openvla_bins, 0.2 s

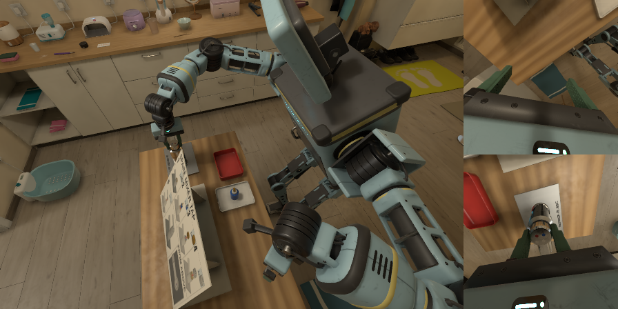R -240 -41 880, 3 60 80, -95 26 -16, 41. L 121 255 537, 3 60 80, 57 -67 48, 110. Base. Camera 825, -3 -60 -80

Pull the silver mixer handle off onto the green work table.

128 122 121 128 128 128 70 128 128 128 128 128 128 255 128 128 128
